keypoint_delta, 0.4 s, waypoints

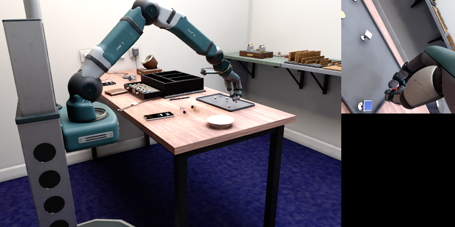R 286 362 1302, 17 98 -14, 71 -2 70, 3, tips 16 38 125, 21 57 126, 4 54 126. Base. Camera 419, -1 31 95, 100 3 0

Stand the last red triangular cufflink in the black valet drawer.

R426474532507500507498501503t499506498i499496498m500496498 B500500500
